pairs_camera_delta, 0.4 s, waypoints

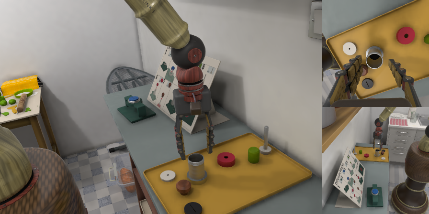R 98 116 803, 12 89 43, 99 -14 1, 64. Camera 574, -11 -89 -43

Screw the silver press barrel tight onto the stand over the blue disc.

position x=+5 y=+43 z=+21 rotation rx=-0.3 ry=-0.2 rz=+0.4
